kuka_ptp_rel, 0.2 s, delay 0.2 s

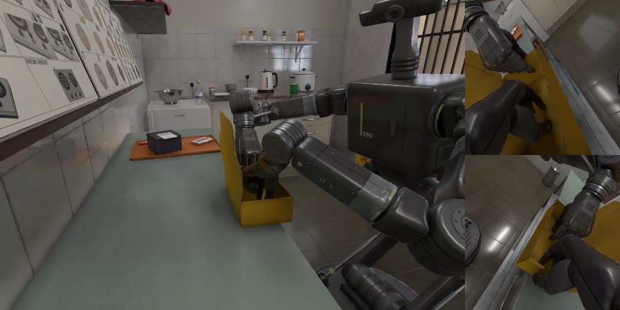R joints 81 41 -63 105 92 -78 -23, 470 -99 863, 0 -9 -100, 13 99 -9, 8, tips 16 31 125, 16 64 126, 7 44 63, -10 42 56, -21 41 51. L joints 70 27 -53 96 83 -81 -35, 494 28 837, 7 -1 -100, 3 100 -1, 11, tips 15 -29 124, 16 -65 125, 7 -44 72, -10 -41 65, -21 -39 59. Torso joints 183. Base. Camera 745 562 1169, -29 -90 -33, -95 31 -1

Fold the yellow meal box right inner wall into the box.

R: GRIP(13.3)
R: SET_thumb({thumb_x -1.1, thumb_y -0.3, thumb_z 0.0})
R: SET_index({index_x -1.0, index_y 0.3, index_z -1.0})
R: SET_middle({middle_x -0.5, middle_y 1.1, middle_z 3.2})
R: SET_little({little_x 0.8, little_y -0.8, little_z 4.1})
L: GRIP(16.2)
